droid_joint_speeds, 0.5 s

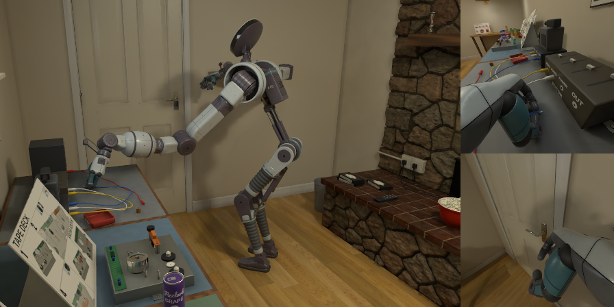R joints 106 96 -73 125 -93 46 -121, 605 -399 1114, 14 56 -82, 96 -26 -1, 14, tips 24 35 133, 26 83 135, 9 55 93. L joints 65 20 57 67 -53 -70 87, 580 945 783, 32 33 -89, 73 -69 0, 0, tips 22 -43 133, 28 -68 136, 9 -57 77. Torso joints 439. Base. Camera -671 2229 1446, 36 -89 -28, -93 -38 1

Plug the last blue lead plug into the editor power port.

[0.00, 0.00, 0.00, 0.00, 0.00, 0.00, 0.00, 0.89, 0.000, 0.000, 0.000, 0.000, 0.000, 0.000, 0.000, 0.000, 0.000, 0.00, 0.00, 0.00, 0.00, 0.00, 0.00, 0.00, 0.98, -0.003, 0.017, 0.006, -0.004, -0.021, 0.010, 0.000, 0.000, 0.000, 0.000, 0.000, 0.000, 0.000]
